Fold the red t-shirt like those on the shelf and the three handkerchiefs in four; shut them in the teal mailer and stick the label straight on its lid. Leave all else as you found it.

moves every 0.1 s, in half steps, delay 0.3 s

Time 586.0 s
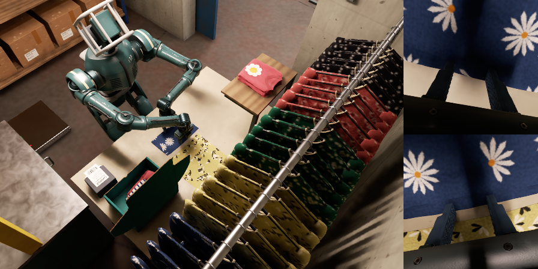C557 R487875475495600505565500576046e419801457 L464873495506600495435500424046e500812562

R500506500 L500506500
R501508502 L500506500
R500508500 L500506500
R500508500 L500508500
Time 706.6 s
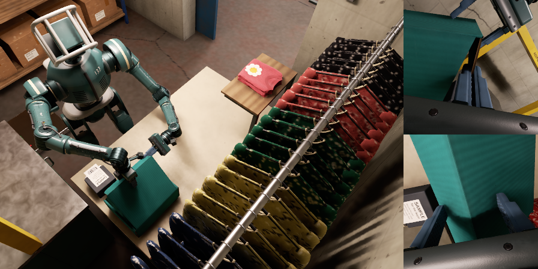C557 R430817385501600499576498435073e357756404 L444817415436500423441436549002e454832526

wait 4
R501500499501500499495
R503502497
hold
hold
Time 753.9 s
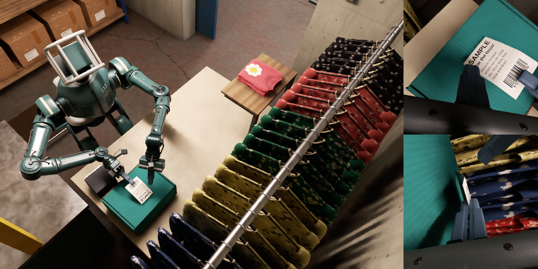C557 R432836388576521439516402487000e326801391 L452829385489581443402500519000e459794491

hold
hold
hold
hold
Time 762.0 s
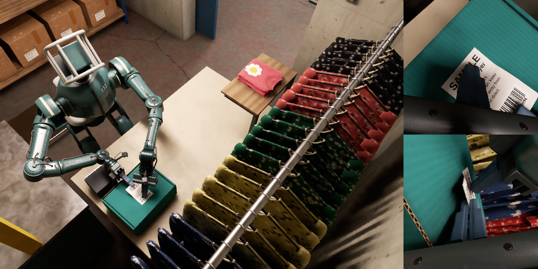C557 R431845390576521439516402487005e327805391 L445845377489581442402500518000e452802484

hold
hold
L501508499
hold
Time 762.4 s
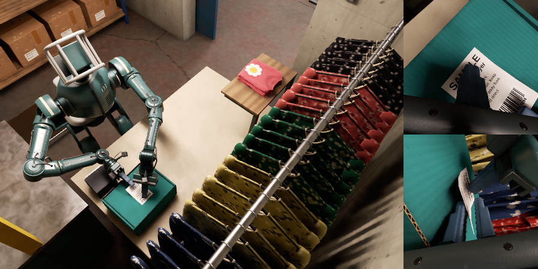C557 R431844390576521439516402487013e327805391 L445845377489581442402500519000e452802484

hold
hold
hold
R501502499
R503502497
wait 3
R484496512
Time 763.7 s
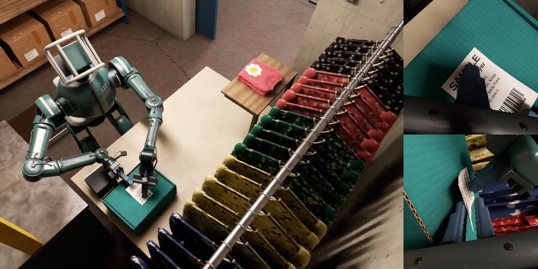C557 R427843392576521439516402487013e325805391 L445845377489581442402500519000e452802484

R469472513506502505500e477468501
R471470508509502511500e473464503
R469466507510502512500e471464506
R471466508510504512500
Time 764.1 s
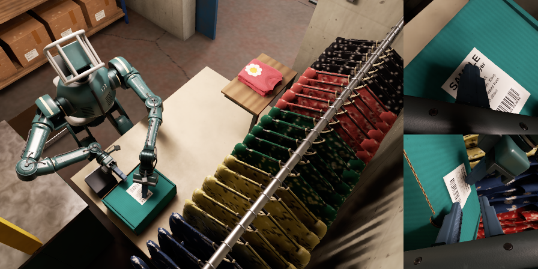C557 R420838397575524439518403485030e319801391 L445845377489581442402500519000e452802484

R472466507509504514530
R472468501511502515500
R470468500513500515500
R469468499515500516500
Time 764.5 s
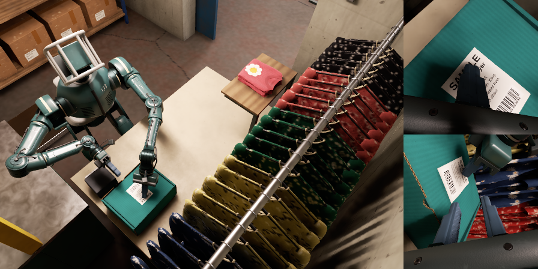C557 R413830399571536439527407477034e313794392 L445845377489581442402500519000e452802484

R469466499514500518500
R470468500512500516500
R473470500512500514500
R484482499509500508500
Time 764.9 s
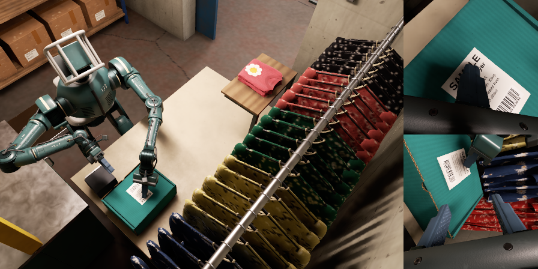C557 R406822399566550444538413468060e304787394 L445845377489581442402500519000e452802484

R496496499
hold
hold
L497498503
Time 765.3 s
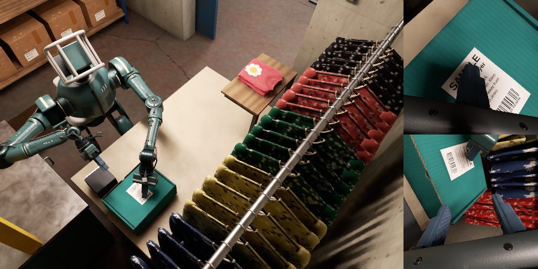C557 R403818399563557447543418463060e300785396 L445845377489581442402500519000e452802484

L495490506
R500500500 L489486509
L484488512
L484494512
L485498513
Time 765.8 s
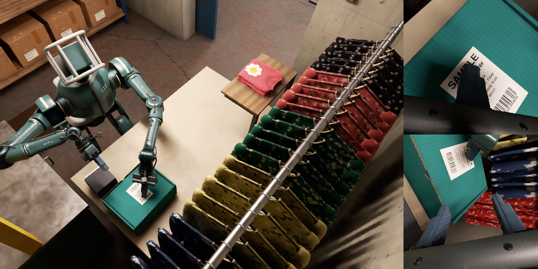C557 R403818399563557447543418462060e301785396 L444844378489581442402500518000e453801485

L484502515
L482508514
L486514512
L490516508
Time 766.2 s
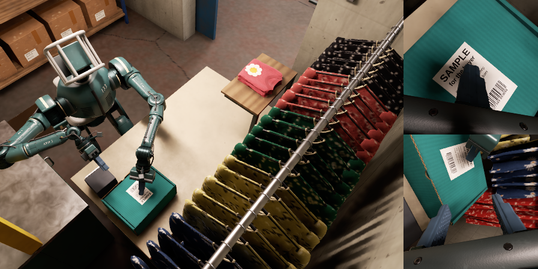C557 R403818399563557447543418462060e300785396 L441843381489581442402500518000e456800488

L494510503
L499504501
hold
hold
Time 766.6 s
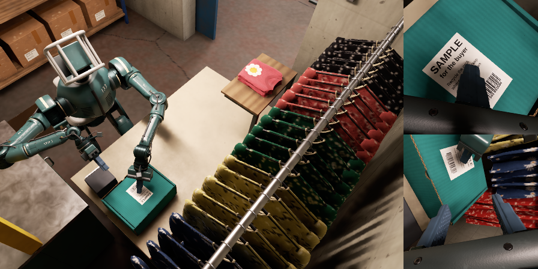C557 R403818399563557447543418462060e300785396 L438845383489581442402500519000e457801489

hold
hold
L501502499
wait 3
L501504499
hold
hold
L501506499
hold
hold
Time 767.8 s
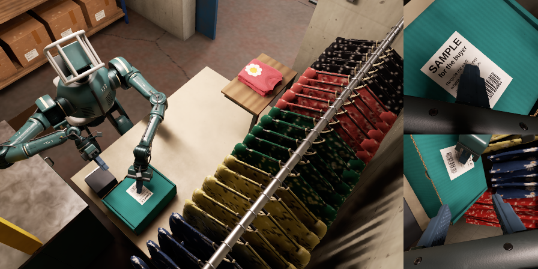C557 R403818399563557447543418463060e300785396 L438846383489581442402500519000e457801489

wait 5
L497498503
L493490507501498499500
L488484510
L484486512
L484492512
R500500500 L482498514
L482502514
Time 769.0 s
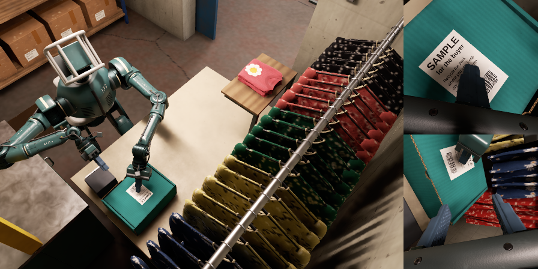C557 R403818399563557447543418462060e300785396 L436844385490581442402500518000e458799490

L482506514
L485512511
L490516508
L496512504
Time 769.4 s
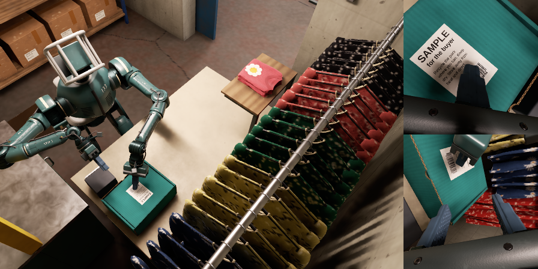C557 R403818399563557447543418462060e300785396 L432843388490581442402500518000e460798492

hold
hold
hold
L499502499
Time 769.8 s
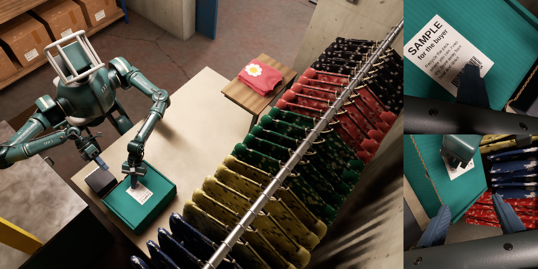C557 R403818399563557447543418462060e300785396 L430846389490581442402500518000e460799492

L499504499
L500504500
L500506500
hold
hold
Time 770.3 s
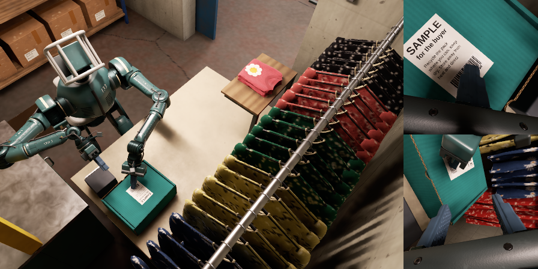C557 R403818399563557447543418463060e300785396 L430846389490581442402500518000e460799492

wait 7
L500504500
hold
hold
L499502501
hold
L497502503
L496502504
hold
L496502502
L494502503
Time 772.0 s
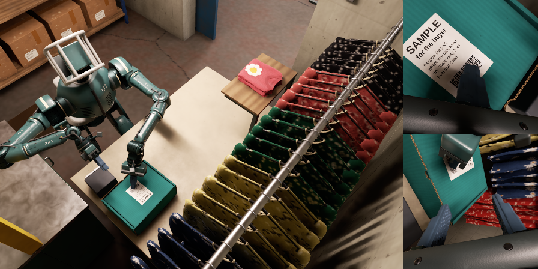C557 R403818399563557447543418462060e300785396 L430846389490581442402500518000e461799492

L494502503
L497502503
L497500503
L496502504
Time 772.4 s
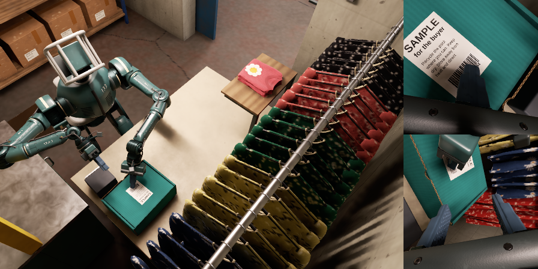C557 R403818399563557447543418462060e300785396 L429846390490581442402501518000e461799492

hold
L499500501
hold
hold
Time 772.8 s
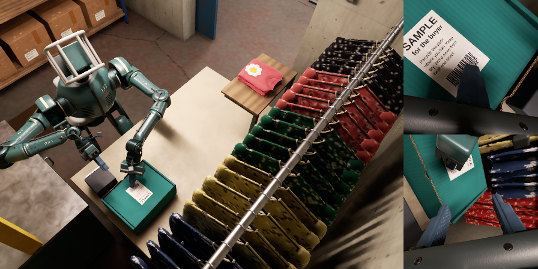C557 R403818399563557447543418462060e300785396 L428846391490581442402501518000e461799493

L500472511500502500520
L502446524
L509440541499500501500
L509452555
L511456559e530470550
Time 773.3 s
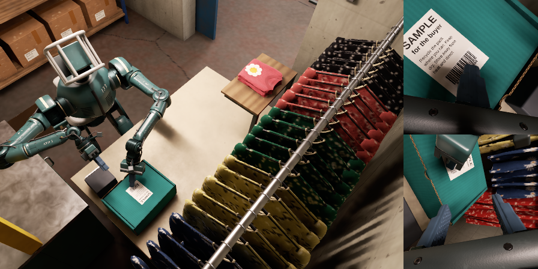C557 R403818399563557447543418462060e300785396 L428842392490581442402500519007e463796495

L511458559500500500540e526470548
L511462562500500500540e525476550
L511468565501500501540
L513474566501500501532
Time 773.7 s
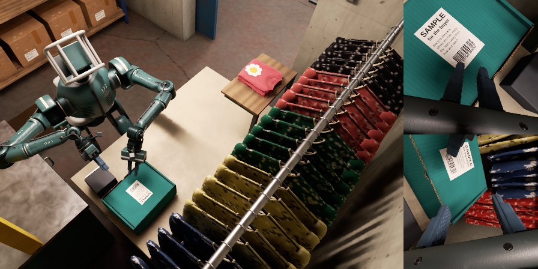C557 R403818399563557447543418462060e300785396 L431831404489581442402500518024e469790506

L516480569
L514482570
L514482570
L514482570
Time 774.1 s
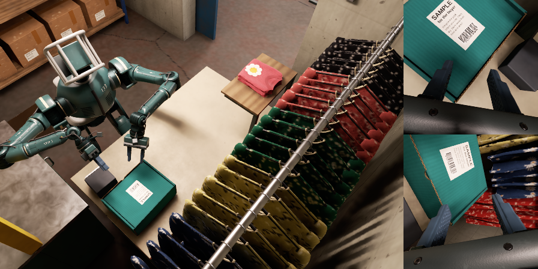C557 R403818399563557447543418462060e300785396 L433824419489581442402500518060e475787519

L513480569e513492569
L514480570
L514482570
L514482570
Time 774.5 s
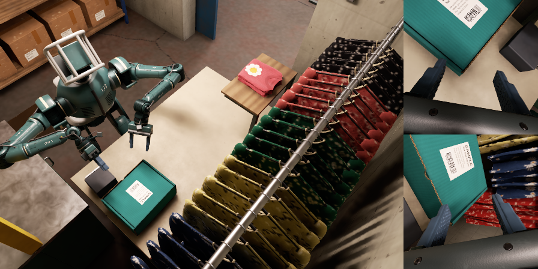C557 R403818399563557447543418462060e300785396 L437820434489581442402500518070e479787533

L514482570
L513482569
L513482563
L507490539
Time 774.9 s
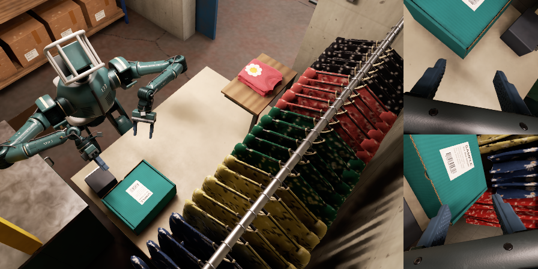C557 R403818399563557447543418462060e300785396 L440816450489581442402500518070e480788549

hold
L500500500
hold
hold
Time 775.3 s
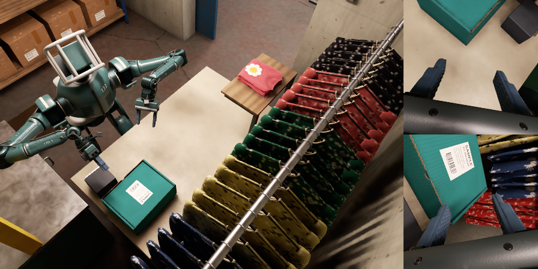C557 R403818399563557447543418463060e300785396 L442813461489581442402500518070e479789558

hold
hold
hold
hold
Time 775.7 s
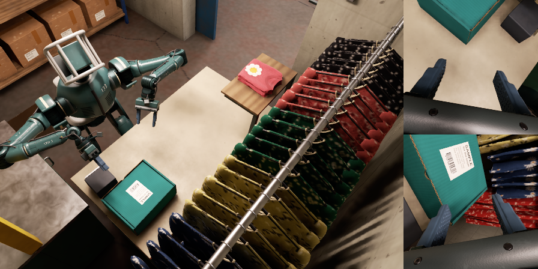C557 R403818399563557447543418462060e300785396 L442813461489581442402500518070e479789558

hold
hold
hold
hold
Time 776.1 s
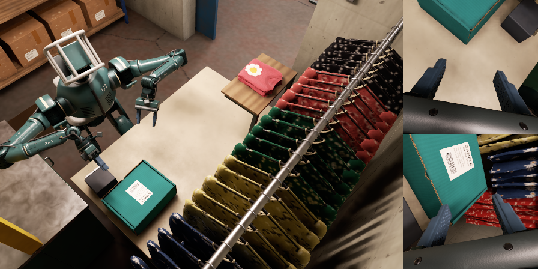C557 R403818399563557447543418462060e300785396 L442813461489581442402500518070e479789558

done
